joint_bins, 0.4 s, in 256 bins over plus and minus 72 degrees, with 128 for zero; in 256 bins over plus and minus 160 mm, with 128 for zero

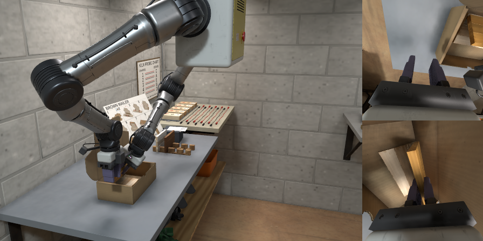R joints 37 11 -105 81 -1 -69 14, 375 9 88, 58 1 -82, 82 3 58, 10. L joints 57 40 -118 107 44 -57 90, 315 193 148, 0 1 -100, 2 -100 -1, 34. Torso joints 636. Base. Camera -247 1085 639, 31 -91 -27, -95 -32 -1

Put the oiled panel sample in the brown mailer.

128 127 126 125 129 130 130 77 128 128 128 128 128 128 128 93 128 128 128 128
